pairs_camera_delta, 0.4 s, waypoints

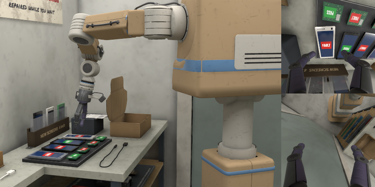R 461 -292 1489, 0 99 14, -96 4 -27, 126, tips 0 -74 146, 0 74 147. L -253 128 1416, -20 98 6, -9 4 -100, 71, tips 0 44 146, 0 -43 146. Base. Camera 398, 0 -99 -14

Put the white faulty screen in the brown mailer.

R: position x=+0 y=+0 z=+0 rotation rx=+0.0 ry=+0.0 rz=+0.1 | L: position x=+1 y=+46 z=+6 rotation rx=+1.6 ry=+0.5 rz=+0.0 grip=+1 thumb thumb_x=+0 thumb_y=+0 thumb_z=+0 index index_x=+0 index_y=+0 index_z=+0 | base forward=+0 left=+0 turn_left=+0.0
